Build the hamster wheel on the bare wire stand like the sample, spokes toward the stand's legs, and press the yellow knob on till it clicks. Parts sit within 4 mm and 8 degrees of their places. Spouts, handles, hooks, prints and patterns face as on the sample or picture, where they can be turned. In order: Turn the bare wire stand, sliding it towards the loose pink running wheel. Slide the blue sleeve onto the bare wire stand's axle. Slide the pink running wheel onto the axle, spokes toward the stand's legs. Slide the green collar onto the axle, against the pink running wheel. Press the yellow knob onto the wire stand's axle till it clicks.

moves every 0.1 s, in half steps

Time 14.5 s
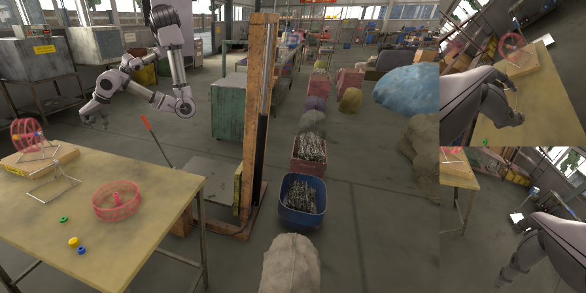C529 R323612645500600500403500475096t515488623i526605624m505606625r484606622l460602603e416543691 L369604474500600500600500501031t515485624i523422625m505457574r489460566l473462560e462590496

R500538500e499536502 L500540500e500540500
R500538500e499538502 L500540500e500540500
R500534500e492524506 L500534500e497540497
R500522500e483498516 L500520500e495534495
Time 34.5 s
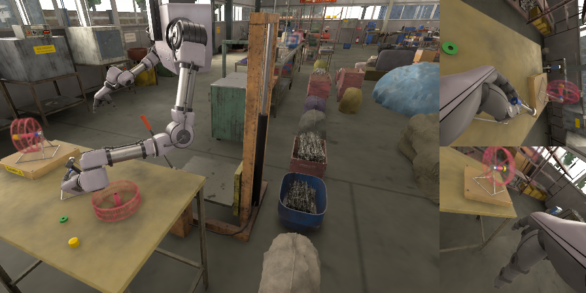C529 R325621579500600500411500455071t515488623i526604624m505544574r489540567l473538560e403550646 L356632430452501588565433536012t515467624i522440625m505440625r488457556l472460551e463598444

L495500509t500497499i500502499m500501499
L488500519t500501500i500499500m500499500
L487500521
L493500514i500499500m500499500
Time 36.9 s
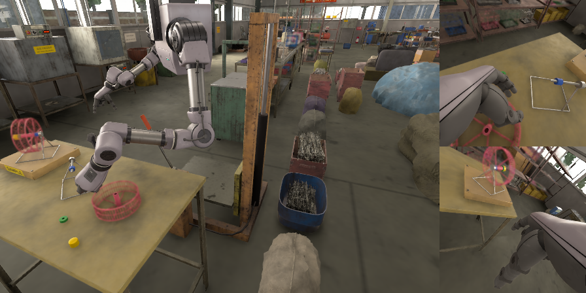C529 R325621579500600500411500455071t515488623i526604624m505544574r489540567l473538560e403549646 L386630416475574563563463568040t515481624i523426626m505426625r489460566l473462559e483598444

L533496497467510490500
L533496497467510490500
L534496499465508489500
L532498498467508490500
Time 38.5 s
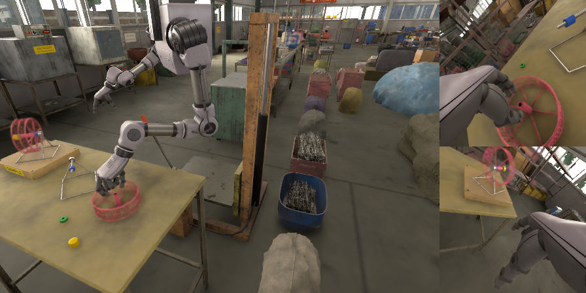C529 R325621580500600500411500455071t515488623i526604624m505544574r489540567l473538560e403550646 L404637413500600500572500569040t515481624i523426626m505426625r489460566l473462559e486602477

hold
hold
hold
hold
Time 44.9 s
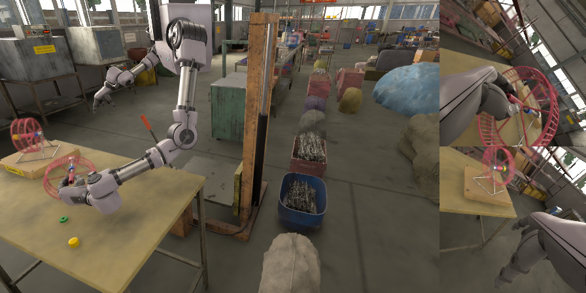C529 R325621580500600500411500455071t515488623i526604624m505544574r489540567l473538560e404550646 L363631419452500588587486548009t515465624i521441625m505441625r488457556l472460550e468594432

hold
L500500500500500500500
hold
hold
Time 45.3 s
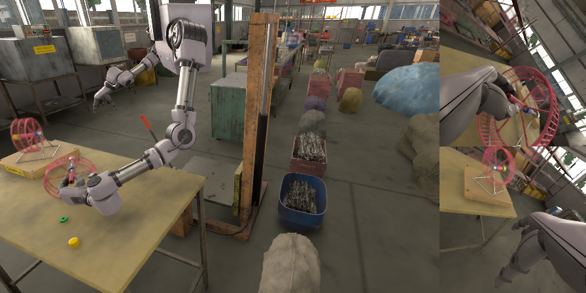C529 R325621580500600500411500455071t515488623i526604624m505544574r489540567l473538560e404550646 L363631419452499588587486548009t515465624i521441625m505441625r488457556l472460550e466593432

hold
hold
hold
L499500502501498498500
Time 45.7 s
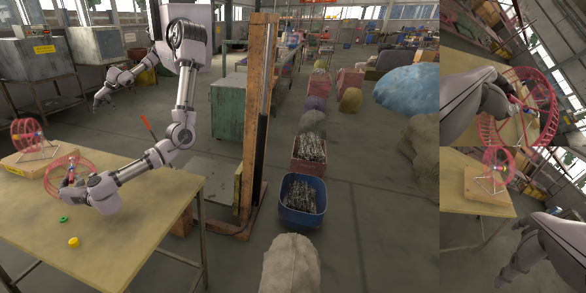C529 R325621580500600500411500455071t515488623i526604624m505544574r489540567l473538560e403550646 L363631419452499588587486548009t515465624i521441625m505441625r488457556l472460550e466593432

L495502511505496494500
L490504520510494489500
L488500519506494492500
L491500513
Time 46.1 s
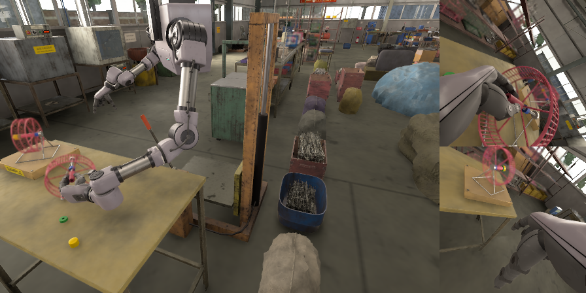C529 R325621580500600500411500455071t515488623i526604624m505544574r489540567l473538560e403550646 L361632423448498586584479550009t515465624i521441625m505441625r488457556l472460550e468595436

L493498510
L495498511
L493500514
L488502519
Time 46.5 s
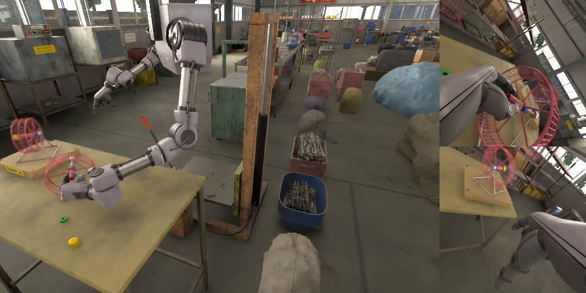C529 R325622580500600500411500455071t515488623i526604624m505544574r489540567l473538560e403550646 L359632426448498586584479550009t515465624i521441625m505441625r488457556l472460550e468596438

L484500528
L481498533
L478500538
L477500542
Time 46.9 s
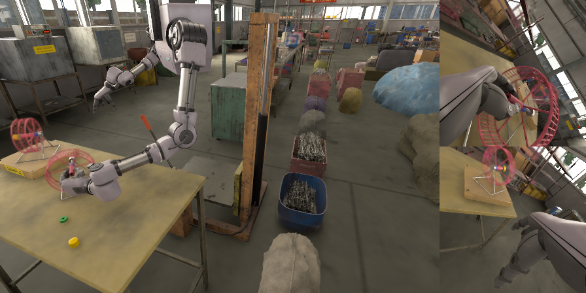C529 R325621580500600500411500455071t515488623i526604624m505544574r489540567l473538560e404550646 L355632433448498586584479550009t515465624i521441625m505441625r488457556l472460550e466598443

L477500540
L481500533
L491500518
L497500505
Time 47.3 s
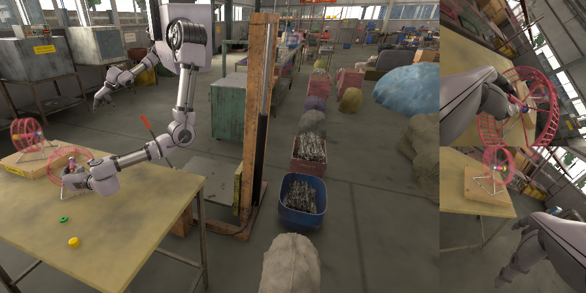C529 R325621580500600500411500455071t515488623i526604624m505544574r489540567l473538560e404550646 L352632439448498585584479550009t515465624i521441625m505441625r488457556l472460550e463599449

hold
hold
L498500504t502490497i500506498m500504498
L496500507t501497499i500502499m500502499
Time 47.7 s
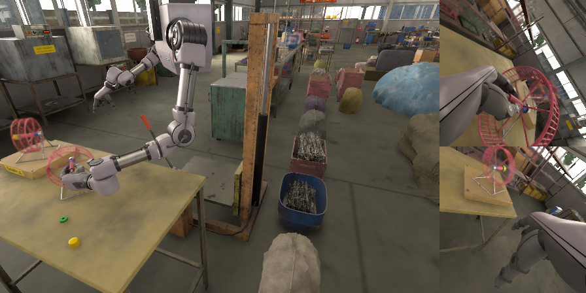C529 R325622579500600500411500455071t515488623i526604624m505544574r489540567l473538560e403550646 L352632440448498586584479550010t515466624i522441625m505441625r488457556l472460550e463599449

L495500509t500501500i500499500m500499500
L496500507
Lt500501500i500499500m500499500
Li500499500m500499500
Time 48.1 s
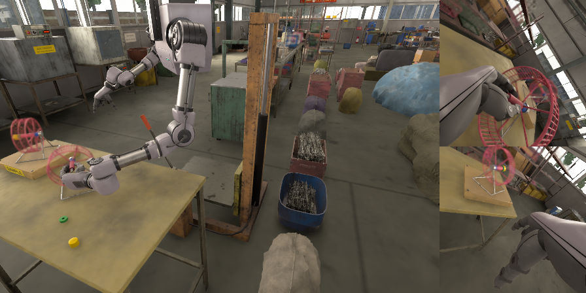C529 R325621580500600500411500455071t515488623i526604624m505544574r489540567l473538560e403550646 L351632441448498586584479550013t515467624i522439625m505439625r488457556l472460550e463599450

L501500498t500503500i500497500m500497500
L503500495t500506500i501493500m500493500r500501503l500501502
L514500476t500509500i501491500m500490500r500501505l501502505
L526500453t500511500i501489500m500489500r500501505l501502506
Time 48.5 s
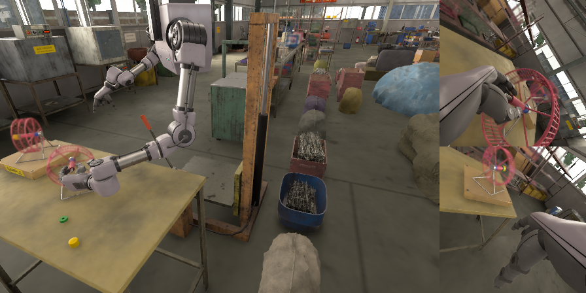C529 R325621580500600500411500455071t515488623i526604624m505544574r489540567l473538560e403550646 L353632437448498586584479550029t515475624i522431625m505430625r488458560l473461554e464599448

L540500426t500512500i501489500m500489500r500501505l500502505
L546500413496500498500r500501505l500501504
L536500424485500490500r500501504
L521502446475500483500
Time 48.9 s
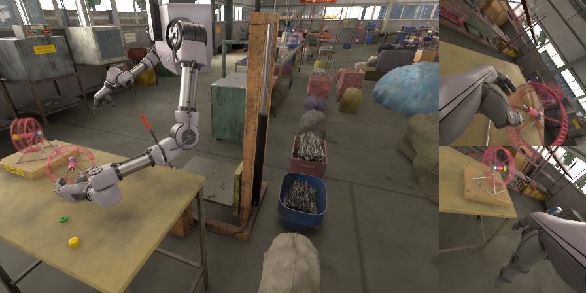C529 R325622579500600500411500455071t515488623i526604624m505544574r489540567l473538560e403549646 L361632420448508585583479552048t515485624i523422625m505421625r489460565l473463559e469596437

L506504465470500480500
L499502475469500482500
L498500477467500481500
L498502477467498481500
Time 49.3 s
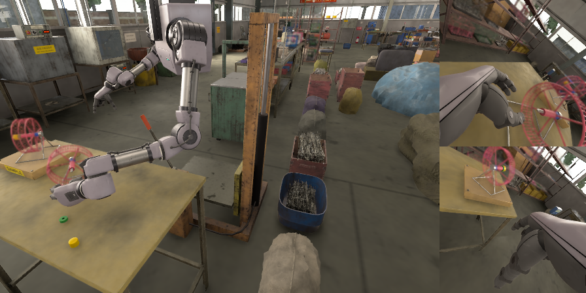C529 R325622579500600500411500455071t515488623i526604624m505544574r489540567l473538560e403549646 L362634414452535580580480557048t515485624i523422625m505421625r489460566l473463559e470596436

L497502479469498482500
L498502481470500480500
L497502479468500479500
L497504479467500481500
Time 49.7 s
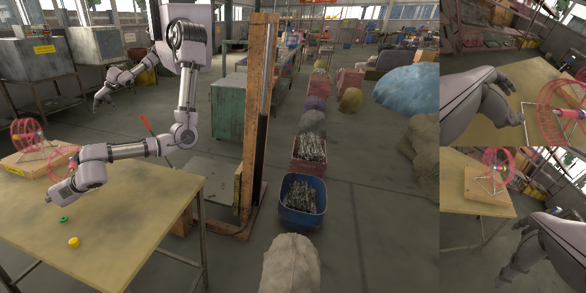C529 R325621579500600500411500455071t515488623i526604624m505544574r489540567l473538560e404550646 L362635409458560568577483562048t515485624i523422625m505421625r489460566l473463559e468596439

L497504479467500481500
L499504479470500480500
L497504480468500479500
L497504480467500481500
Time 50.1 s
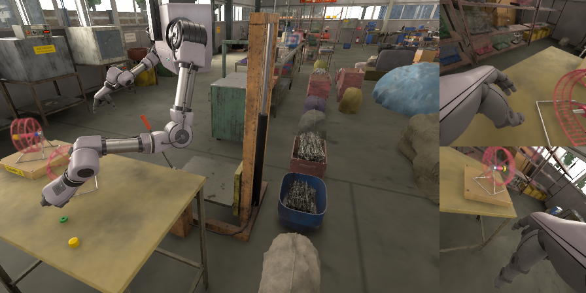C529 R325621579500600500411500455071t515488623i526604624m505544574r489540567l473538560e404550646 L362637403469580551574487566048t515485624i523422625m505421625r489460566l473463559e462597443

L498506481467500481500
L498506481467500481500
L497506480468500479500
L497506480468500479500
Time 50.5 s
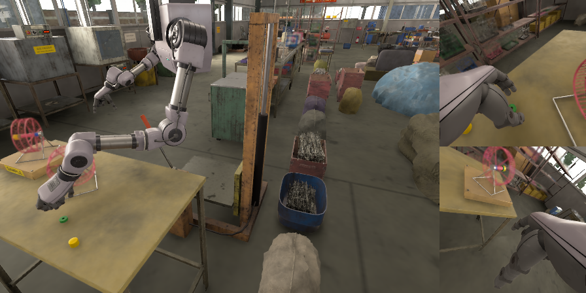C529 R325621580500600500411500455071t515488623i526604624m505544574r489540567l473538560e404550646 L362639398482594530573492568048t515485624i523422625m505421625r489460566l473463559e455597448

L497508480467500481500
L497516483467500481500
L496532489470498480500
L497546496470498480500
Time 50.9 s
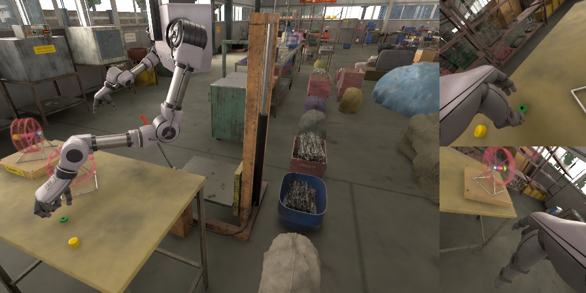C529 R325621579500600500411500455071t515488623i526604624m505544574r489540567l473538560e404550646 L362644394496600507572498570049t515485624i523422625m505421625r489460566l473463559e448596454

L499536502479500487500
L501518503
hold
hold
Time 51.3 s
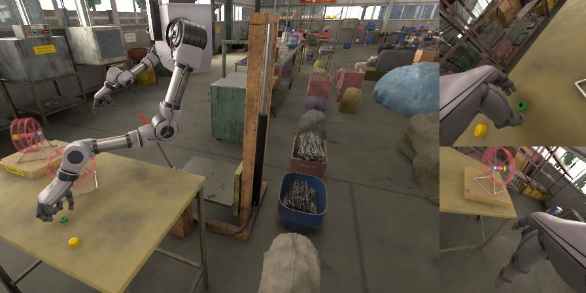C529 R325621579500600500411500455071t515488623i526604624m505544574r489540567l473538560e404550646 L362647394500600500572500570049t515485624i523422625m505421625r489460566l473463559e446596457

hold
hold
hold
L499512502498500499500t500496500i500503500m500503500
L497526501t500492500i499507500m500507500
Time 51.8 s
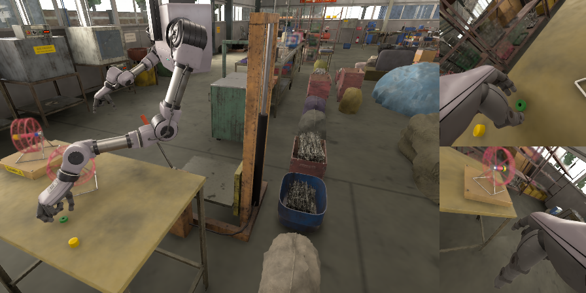C529 R325621579500600500411500455071t515488623i526604624m505544574r489540567l473538560e403550646 L362649394500600500572500570045t515483624i523423625m505423625r489460566l473463559e446596457

L499530502t500489500i499510500m500510500
L500528500t500489500i499511500m500510500
L501520498t500490500i499510500m500510500
L500510500t500499500i500501500m500501500
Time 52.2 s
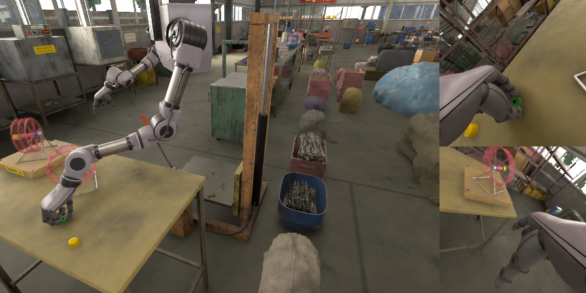C529 R325621580500600500411500455071t515488623i526604624m505544574r489540567l473538560e403550646 L361654394500600500572500570021t515472625i522435626m505435625r489460566l473463559e445596457

L500504500t500496499i500502499m500502499r500500498l500499498
Lr500500497l500500497
Lt500495499i500504499m500503499r500500497
Lr500500497l500500498
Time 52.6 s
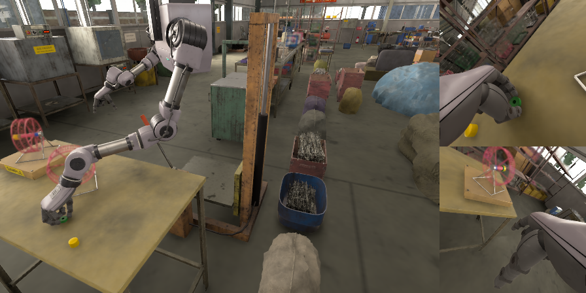C529 R325621580500600500411500455071t515488623i526604624m505544574r489540567l473538560e404550646 L361654394500600500572500570021t515471624i522436625m505436625r489460563l473463556e445596457

Lm500502500r500500497l500499498
Li500502500
Lr500499498l500499498
Lt501495499
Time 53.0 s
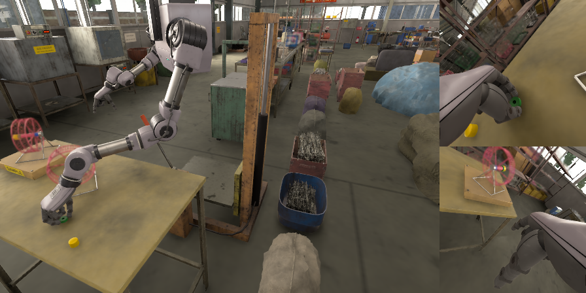C529 R325621579500600500411500455071t515488623i526604624m505544574r489540567l473538560e404550646 L361654394500600500572500570020t515472624i522436625m505436625r488459560l473461554e445596457

L500500500
L500488500
L500472500
L501456503503500504500
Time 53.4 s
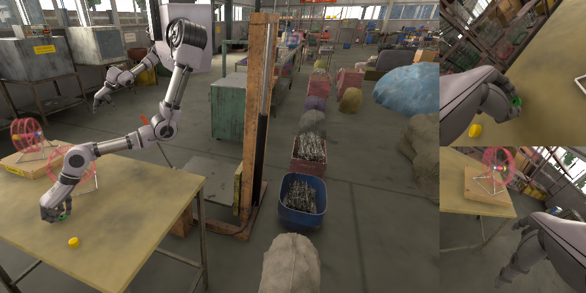C529 R325621579500600500411500455071t515488623i526604624m505544574r489540567l473538560e403549646 L361650394500600500572500570020t515471624i522436625m505436625r488459559l473461553e445596457

L502448505510500507500
L504460509521500511500
L504476513529500514500
L504486515530500515500
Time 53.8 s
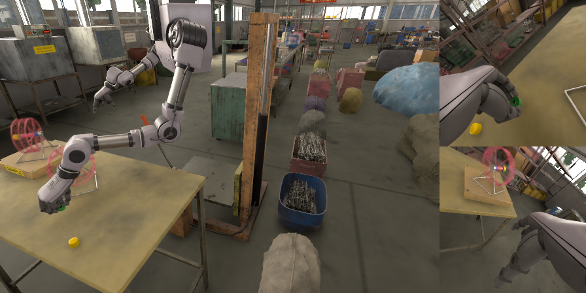C529 R325621579500600500411500455071t515488623i526604624m505544574r489540567l473538560e403549646 L362643397490598516572495569020t515471624i522436625m505436625r488459559l473461553e449597455

L504488515532500516500
L504488515532500516500
L506488514531500518500
L505488516531500518500
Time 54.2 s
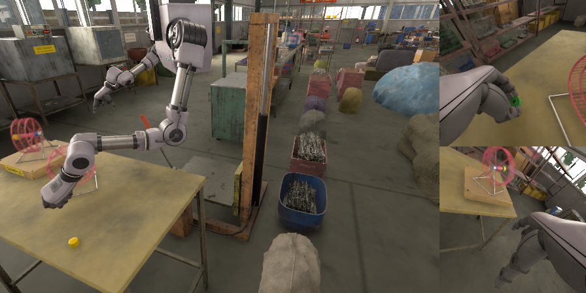C529 R325621579500600500411500455071t515488623i526604624m505544574r489540567l473538560e403549646 L362640402478589539573489568020t515471624i522436625m505436625r488459559l473461553e455598449

L504488515532500516500
L504490515532500516500
L504490515531500518500
L504490515531500518500
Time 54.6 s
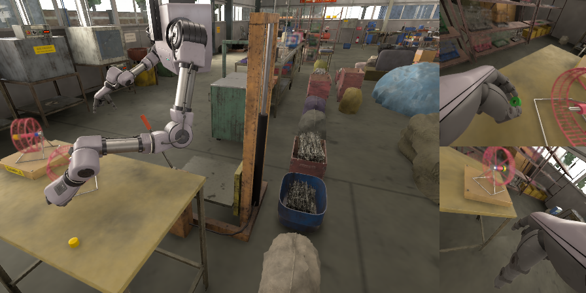C529 R325621580500600500411500455071t515488623i526604624m505544574r489540567l473538560e403549646 L362637406467574559575482564020t515471624i522436625m505436625r488459559l473461553e462597443

L503490517531500518500
L504490518532500516500
L504490518532500516500
L503492517531500518500
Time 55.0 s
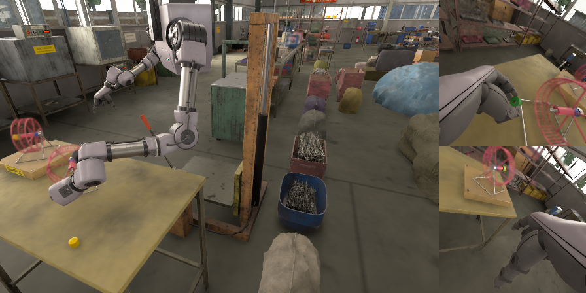C529 R325621579500600500411500455071t515488623i526604624m505544574r489540567l473538560e403549646 L363634411459554574577477559020t515471624i522436625m505436625r488459559l473461553e468596438

L503492517531500518500
L504492518534500517500
L503492517532500516500
L502492519531500518500
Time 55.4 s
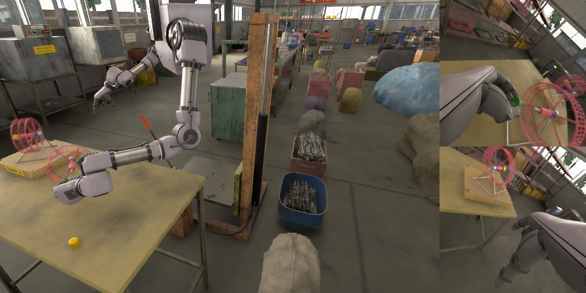C529 R325621579500600500411500455071t515488623i526604624m505544574r489540567l473538560e403549646 L363631415454529584581474553020t515471624i522436625m505436625r488459559l473461553e471595435

L501494521531500518500t500495499i500503499m500503499
L494502526532500516500
L486510531530500515500
L488510523518500509500
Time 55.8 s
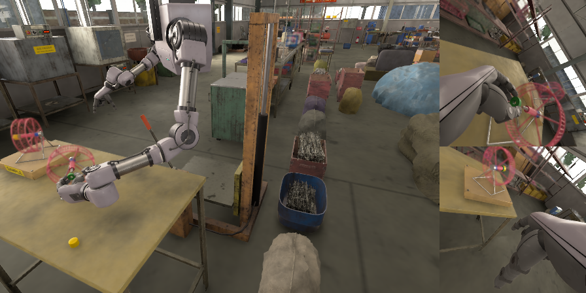C529 R325621580500600500411500455071t515488623i526604624m505544574r489540567l473538560e404550646 L361631421452503587584472547020t515471624i522436625m505437625r488459559l473461553e469595435

L495504509507500504500t500496499i500502500m500501499
Lr500500501l500500501
hold
hold
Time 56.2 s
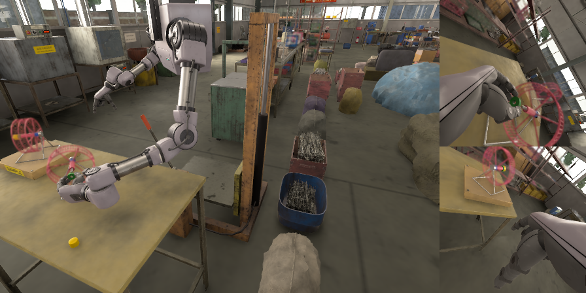C529 R325621580500600500411500455071t515488623i526604624m505544574r489540567l473538560e403550646 L361631422452501587584473547020t515471624i522436626m505436625r488459560l473461554e467595435

hold
hold
L495502515502500501500
L487502529
L486502529502498501500
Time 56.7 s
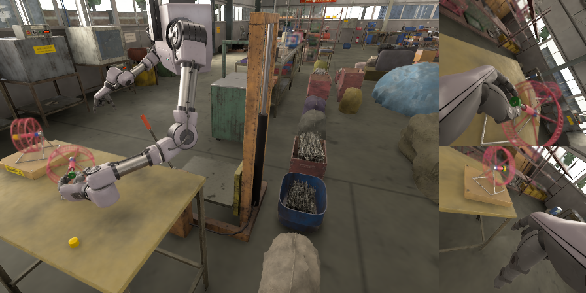C529 R325622579500600500411500455071t515488623i526604624m505544574r489540567l473538560e403550646 L360631425452500588584472547020t515471624i522436626m505436625r488459560l473461554e467596438

L488500519
L492498512
L494500512
L492502516
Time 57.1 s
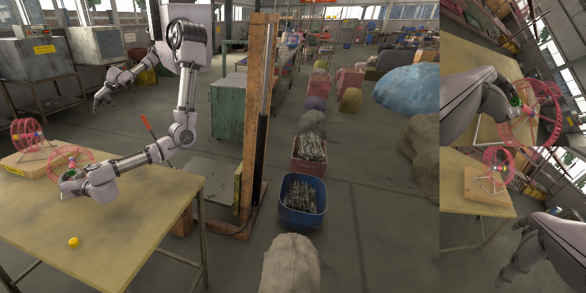C529 R325621579500600500411500455071t515488623i526604624m505544574r489540567l473538560e403550646 L358631428451500587584473547020t515471624i522436626m505436625r488459560l473461554e466597440

L491500518
L494500512
hold
hold
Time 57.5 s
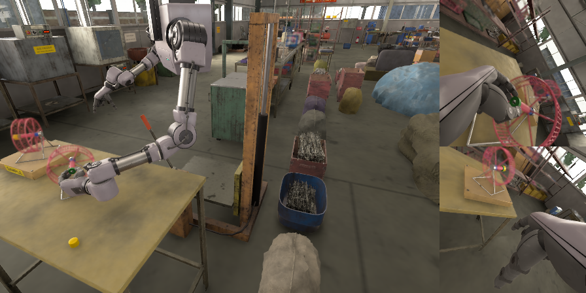C529 R325621580500600500411500455071t515488623i526604624m505544574r489540567l473538560e403550646 L356631431451500587584472547020t515471624i522436626m505436625r488459560l473461554e466597442

L498500504t501497500
L495500509t500499500i500501500m500501500
L495500509t500501500i500499500m500499500
L496502507
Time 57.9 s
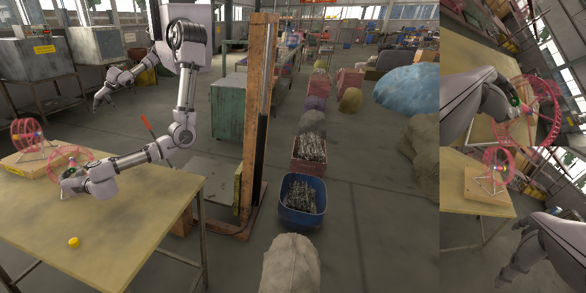C529 R325621580500600500411500455071t515488623i526604624m505544574r489540567l473538560e403550646 L356631432451500587584472547021t515472624i522435626m505436625r488459560l473461554e465598443

Lt500501500i500499500m500499500
L500500500t500501500i500499500m500498500
Lt500503500i500497500m500497500
L504500493t500507500i501492500m500493500r500501502l500501502
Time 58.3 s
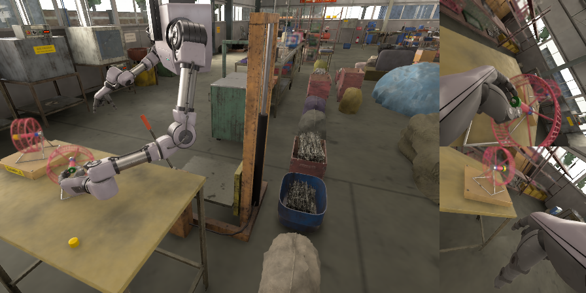C529 R325621579500600500411500455071t515488623i526604624m505544574r489540567l473538560e403550646 L356631432451500587584472547025t515474624i522434626m505433625r488459560l473461554e465598444

L513500475t500509500i501490500m500490500r500501504l500501503
L525500454t500510500i501490500m500490501r500501504l500501504
L533498438493502496500t500506500r500500503
L534500432484502492500m500497500r500500502l500500502
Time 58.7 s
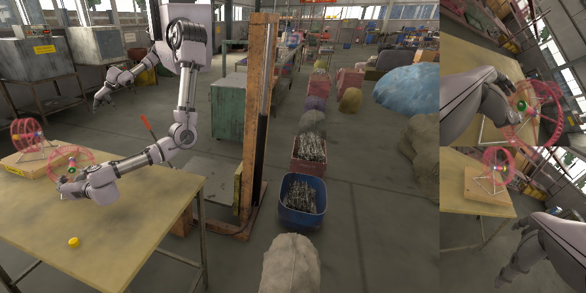C529 R325621580500600500411500455071t515488623i526604624m505544574r489540567l473538560e403549646 L360632424451502587584472547047t515484624i523422626m505422626r489460564l473462558e468596437

L528500440475500487500
L522500453471500483500
L519500458469500482500
L520500456468500484500
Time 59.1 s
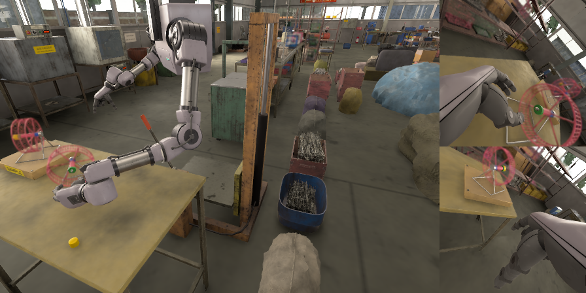C529 R325621580500600500411500455071t515488623i526604624m505544574r489540567l473538560e403549646 L366633412453526584581473553049t514485624i523421626m505421625r489460566l473462559e472594432

L519500458470500485500
L519500458470500485500
L519498458471500483500
L519500458469500482500
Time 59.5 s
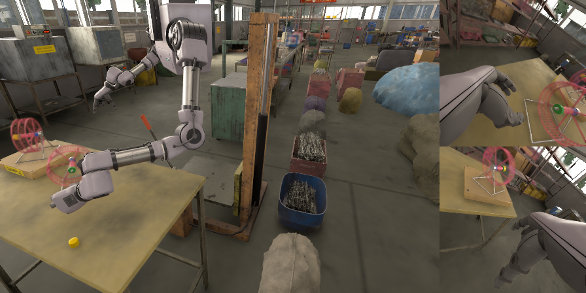C529 R325621580500600500411500455071t515488623i526604624m505544574r489540567l473538560e403549646 L371633402458551575578477559049t514485624i523421626m505421625r489460566l473462559e475593429

L518502460468502484500
L518500460470502485500
L516500459471500483500
L516500459469500482500
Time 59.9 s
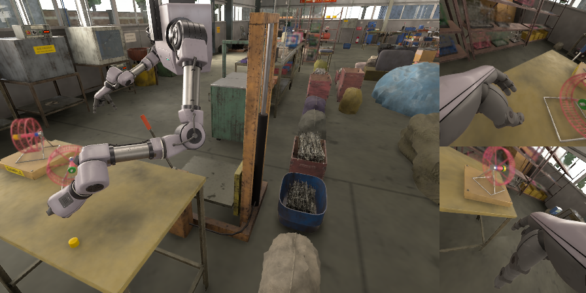C529 R325622579500600500411500455071t515488623i526604624m505544574r489540567l473538560e403549646 L375634392467572561575481563049t514485624i523421626m505421625r489460566l473462559e475592428

L517502462468500484500
L518502460468500484500
L517504462471500483500
L517504462471500483500
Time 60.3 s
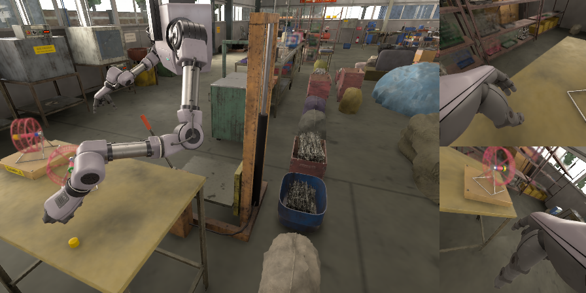C529 R325621579500600500411500455071t515488623i526604624m505544574r489540567l473538560e403550646 L379635382477588542573487567049t514485624i523421626m505421625r489460566l473462559e473592429

L518504460468502484500
L517504462468502484500
L516506463469500482500
L514512467469500482500
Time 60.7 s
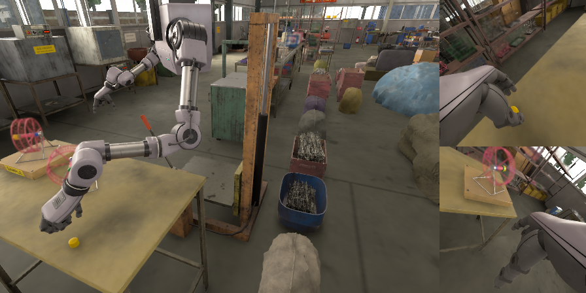C529 R325621579500600500411500455071t515488623i526604624m505544574r489540567l473538560e404550646 L384637373489597520572494569049t514485624i523421626m505421625r489460566l473462559e471593431

L510530476468500484500
L505546491471500486500
L500538500481500488500
L499518502491500495500
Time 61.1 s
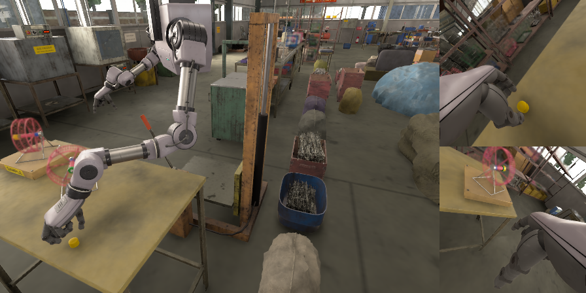C529 R325621580500600500411500455071t515488623i526604624m505544574r489540567l473538560e404550646 L385644369500600501572499569049t514485624i523421626m505421625r489460566l473462559e466595437

hold
hold
hold
hold
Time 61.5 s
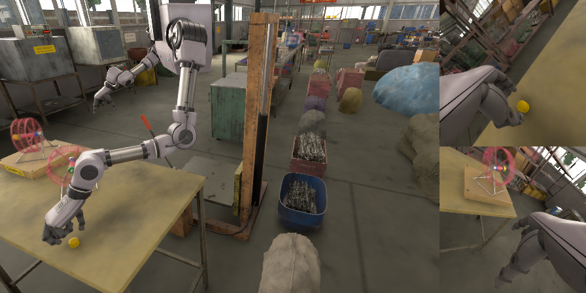C529 R325621580500600500411500455071t515488623i526604624m505544574r489540567l473538560e404550646 L385644369500600499572500569049t514485624i523421626m505421625r489460566l473462559e466596437

hold
hold
L500516500t501497500i500502500m500501500
L500534500501500498500t501494500i499506500m500505500
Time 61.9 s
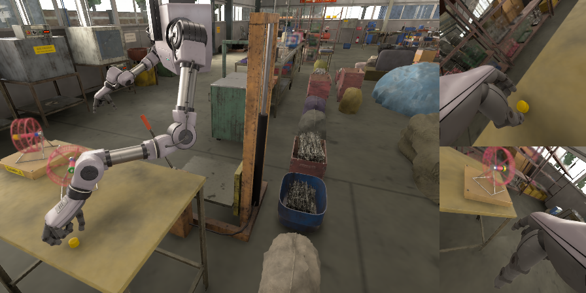C529 R325621579500600500411500455071t515488623i526604624m505544574r489540567l473538560e403550646 L385646369500600500572500569048t515484624i523422626m505421625r489460566l473462559e466596438

L500538500t500491500i499509500m500508500
L500534500t500489500i499510500m500510500
L500526500t500489500i499510500m500511500
L500514500t500492500m500510500
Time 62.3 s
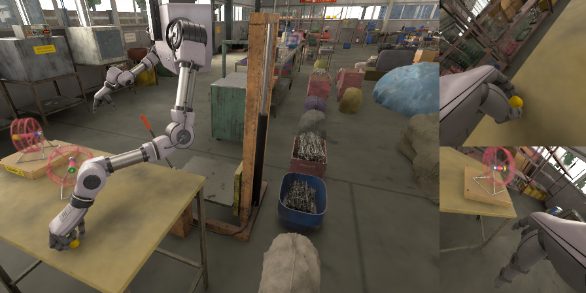C529 R325621580500600500411500455071t515488623i526604624m505544574r489540567l473538560e403550646 L385653369501600500572499569024t515472624i522433626m505433625r489460566l473462559e464596439

Lt500497500i499506500m500505500
L500502500t500498499i500503499m500500499
Lt501492497i500504498m500502498r500500499l500500499
L500502500t501486496i500506498m500504498r500500497l500500497
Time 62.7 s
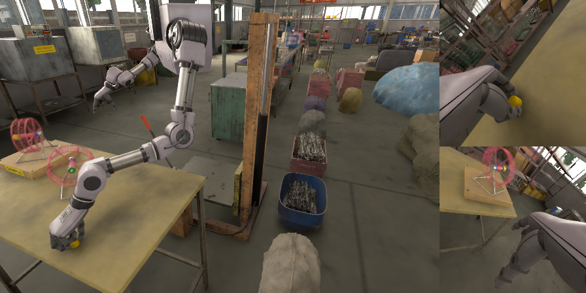C529 R325621579500600500411500455071t515488623i526604624m505544574r489540567l473538560e404550646 L385654369501600500572500569020t515471624i522436625m505435625r489460565l473462559e464596439

Lt501488497
Lt501491498i500505499m500503499r500500497l500500498
Lt501492498m500504499r500500497l500500498
Ll500500498
